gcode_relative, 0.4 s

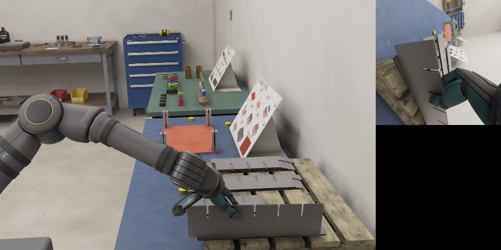R 622 150 953, 59 -4 -80, 7 100 0, 11, tips 12 27 105, 20 51 106, 6 51 105. Base. Camera 498 -654 1444, 2 95 -32, 100 -4 -3

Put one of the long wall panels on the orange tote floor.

G91 G1 X31.2 Y-1.6 Z-2.9 A0.4 B4.2 C0.0 S1.1
M100 (thumb) -0.1 6.1 0.0
M100 (index) 0.0 -6.1 0.0
M100 (middle) 0.0 -4.9 0.0
